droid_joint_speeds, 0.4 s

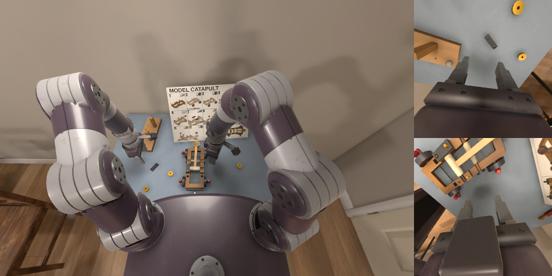R joints -28 17 36 105 1 22 -42, 349 -33 126, -1 0 -100, 93 -36 -1, 53. L joints 21 19 40 102 0 19 72, 365 305 104, 0 0 -100, -100 -5 0, 61. Torso joints 746. Base. Head 0 57. Camera 12 1 808, 54 0 -84, 0 -100 0

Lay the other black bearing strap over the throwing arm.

[0.77, -0.20, -0.03, 0.16, 0.00, 0.05, -0.07, 0.44, -0.17, 0.12, 0.17, 0.03, 0.01, -0.30, -1.12, 0.35, 0.000, 0.000, 0.000, 0.000, 0.00, 0.00]
